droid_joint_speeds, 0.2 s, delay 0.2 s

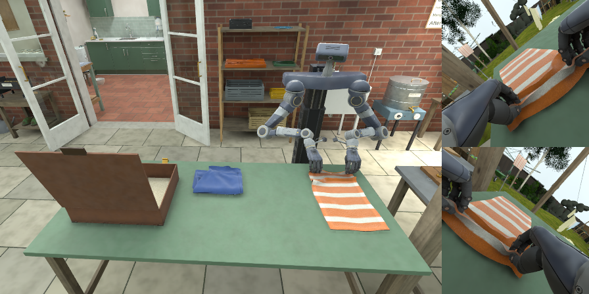R joints 69 36 -112 118 -5 -63 55, 451 -93 836, 26 10 -96, 96 11 27, 0, tips 17 43 122, 23 57 125, 4 55 124, -13 51 122, -28 53 109. L joints 65 38 -111 117 -4 -64 57, 451 87 835, 25 -10 -96, -96 13 -27, 0, tips 16 -45 122, 22 -59 125, 4 -59 124, -12 -55 121, -28 -57 110. Torso joints 550. Base. Camera 1671 -611 1744, -85 -5 -52, -5 100 -2

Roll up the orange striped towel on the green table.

[-0.21, 0.04, 0.34, 0.09, 0.47, -0.38, -0.17, 1.00, 0.000, 0.000, 0.000, 0.000, 0.000, 0.000, 0.000, 0.000, 0.000, 0.000, 0.000, 0.000, 0.000, 0.000, 0.000, -0.12, 0.04, 0.21, 0.09, 0.38, -0.30, -0.11, 1.00, 0.000, 0.000, 0.000, 0.000, 0.000, 0.000, 0.000, 0.000, 0.000, 0.000, 0.000, 0.000, 0.000, 0.000, 0.000, 0.000, 0.000, 0.000, 0.00]
